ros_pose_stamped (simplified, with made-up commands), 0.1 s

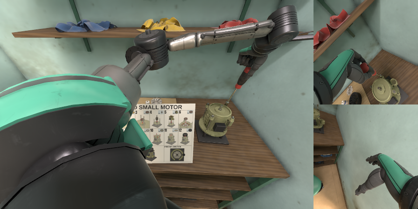R 258 -377 481, 0 0 -100, 99 14 0, 96, tips 15 -12 123, 21 106 124, 4 106 125, -13 107 122, -28 104 102. L 615 240 386, 17 5 -98, -81 -56 -17, 14, tips 15 -26 124, 15 -66 125, 7 -45 63, -10 -43 56, -22 -42 51. Base. Head 57 39. Camera 49 71 587, 42 65 -63, 84 -55 -1
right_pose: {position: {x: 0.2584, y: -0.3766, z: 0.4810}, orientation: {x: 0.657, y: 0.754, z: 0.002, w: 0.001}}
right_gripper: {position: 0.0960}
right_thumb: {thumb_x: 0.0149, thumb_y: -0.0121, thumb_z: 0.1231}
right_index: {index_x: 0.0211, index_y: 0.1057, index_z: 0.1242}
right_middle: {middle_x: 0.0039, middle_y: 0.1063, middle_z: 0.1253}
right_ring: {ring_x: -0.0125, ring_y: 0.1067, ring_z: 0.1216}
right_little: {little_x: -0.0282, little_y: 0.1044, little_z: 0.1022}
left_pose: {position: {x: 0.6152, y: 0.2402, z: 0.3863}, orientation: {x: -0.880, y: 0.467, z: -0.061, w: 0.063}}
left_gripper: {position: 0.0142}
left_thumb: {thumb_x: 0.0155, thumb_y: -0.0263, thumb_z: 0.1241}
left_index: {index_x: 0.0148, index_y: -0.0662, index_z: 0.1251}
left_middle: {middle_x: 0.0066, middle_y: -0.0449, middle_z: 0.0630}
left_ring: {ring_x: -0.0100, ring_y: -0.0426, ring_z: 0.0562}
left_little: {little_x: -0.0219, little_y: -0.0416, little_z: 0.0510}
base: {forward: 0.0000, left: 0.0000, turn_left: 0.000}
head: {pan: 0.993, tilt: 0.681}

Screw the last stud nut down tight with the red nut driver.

right_pose: {position: {x: 0.2590, y: -0.3761, z: 0.4810}, orientation: {x: 0.657, y: 0.754, z: 0.002, w: 0.001}}
left_pose: {position: {x: 0.6155, y: 0.2408, z: 0.3840}, orientation: {x: -0.836, y: 0.544, z: -0.049, w: 0.059}}
left_gripper: {position: 0.0000}
left_thumb: {thumb_x: 0.0195, thumb_y: -0.0633, thumb_z: 0.1081}
left_index: {index_x: 0.0223, index_y: -0.0292, index_z: 0.1072}
left_middle: {middle_x: 0.0065, middle_y: -0.0452, middle_z: 0.0634}
left_ring: {ring_x: -0.0101, ring_y: -0.0427, ring_z: 0.0560}
left_little: {little_x: -0.0215, little_y: -0.0417, little_z: 0.0509}
head: {pan: 0.992, tilt: 0.681}
